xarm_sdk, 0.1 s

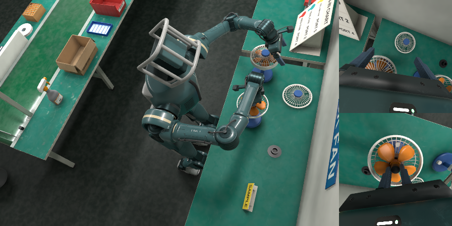R 402 85 205, 0 1 -100, -43 90 1, 24. L 489 348 275, 50 6 -86, 11 -99 0, 110. Base. Camera 466 -595 1463, -32 36 -88, 92 34 -20
right.set_servo_cartesian([401.7, 84.7, 204.8, 179.4, 0.6, -154.4])
right.set_gripper_position(183)
left.set_servo_cartesian([489.4, 348.4, 275.3, -179.9, -30.2, 6.4])
left.set_gripper_position(850)
base.move(0.0, 0.0, 0.0)

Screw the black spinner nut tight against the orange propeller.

right.set_servo_cartesian([401.7, 84.8, 204.3, 179.4, 0.6, -160.2])
right.set_gripper_position(108)
left.set_servo_cartesian([489.4, 348.5, 275.3, -179.9, -30.2, 6.4])
